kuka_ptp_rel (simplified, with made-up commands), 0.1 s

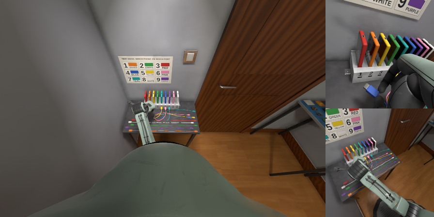R joints -21 9 107 -21 -86 59, 611 149 883, 10 24 -96, 80 -60 -6, 2, tips 23 40 129, 24 68 131, 8 55 76, -14 51 68. Torso joints 674. Base. Camera 102 1 1644, 58 1 -82, 2 -100 0

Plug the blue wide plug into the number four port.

PTP_REL {A1 0.16, A2 0.16, A3 -0.47, A4 -1.68, A5 -1.01, A6 3.33}
GRIP(0.3)
